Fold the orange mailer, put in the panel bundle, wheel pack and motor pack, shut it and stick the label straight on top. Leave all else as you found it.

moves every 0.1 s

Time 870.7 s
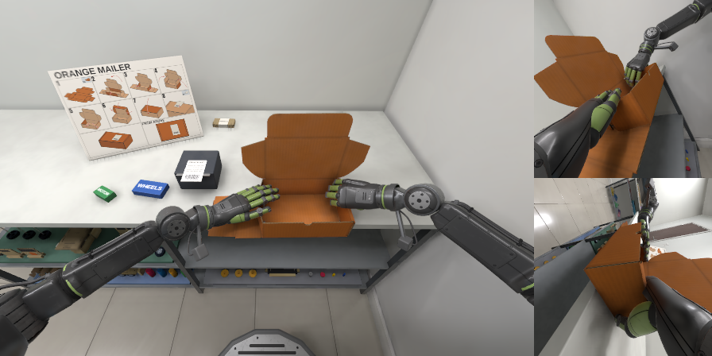C547 R554630349491577563401488500008t514537623i521558625m504561624r487561621l473562610e621593258 L491635332552584515431551449028t551394573i527357597m505347602r482354595l460376585e393606265 E500547

Ri500500499m500501501 Lt500502502
Rt502504499 Lt500501502r500501502
Lt500501502r500501501
Rt502503499
R503517500503498498500 Lr500503503
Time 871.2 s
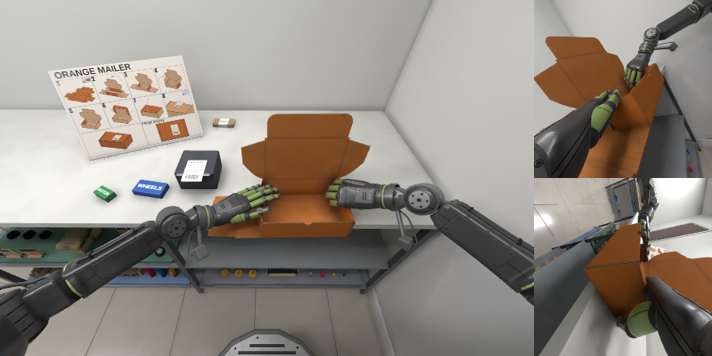C547 R554630349491578562401489500009t514536623i521558624m504562625r487561621l473562610e621593259 L491635332552584516431552449028t550395575i527357597m505347602r483353595l460376585e393606265 E500547

R504517500503498495500i500500501 L501507500r499503503
R505517500503498494500 Lr499503503
R505516500503498493500 Lt501501501r499502502
R506516501503498493500r500499500 Lr499504503
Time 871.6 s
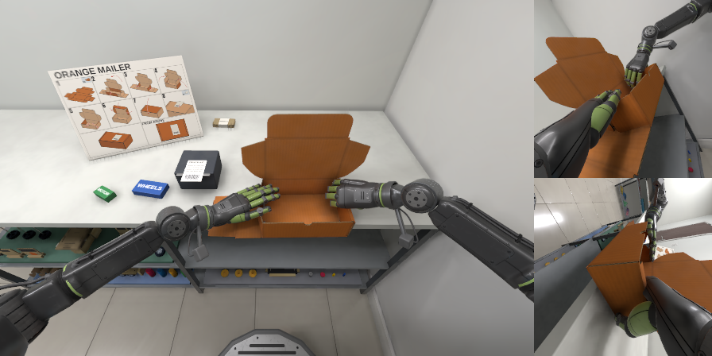C547 R555630349497578562400498498008t515538623i521560625m504562625r487561622l472562610e621592260 L491635332552584516431552450028t550395575i527357597m505347602r483354597l460376585e393606265 E500547

R506516501503499493500i500497499 Lr499502501
Lr499504502
R506516501503499497500 Lt501500500r499502500
Lr499501498
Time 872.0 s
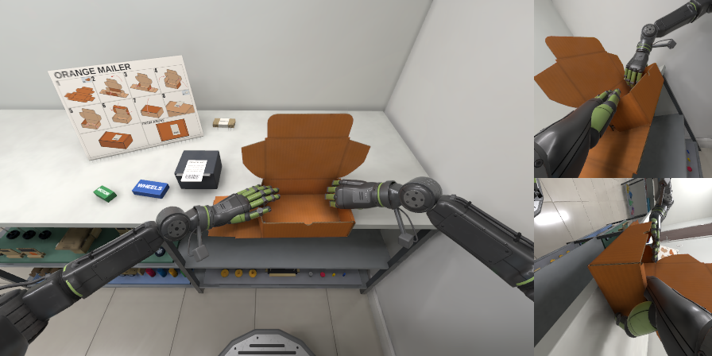C547 R555630349500578563400502498008t516539623i521561625m504562625r487561622l473561610e621592261 L491635332552584515431552449027t550394573i527357597m505347602r482357598l460376585e394606265 E500547

Lr499500498l499500500
Lt501502502r500499500l500499498
Ri500497499 Lr501498500
R505516501502500502500i500499500 Lr501499501
